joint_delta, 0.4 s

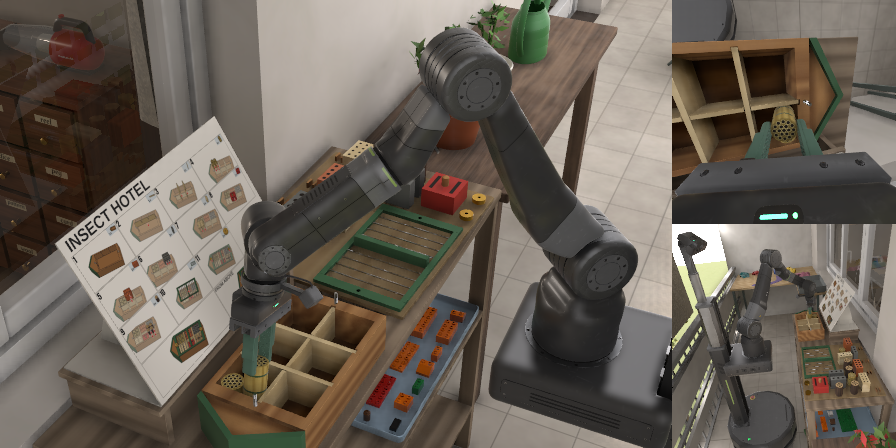R joints -42 41 81 13 49 36, 487 355 963, 0 24 -97, 3 97 24, 36. Torso joints 492. Base. Camera -94 1282 1995, 35 -74 -58, -90 -43 0

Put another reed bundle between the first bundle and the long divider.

R500539513512448483496 B500500500
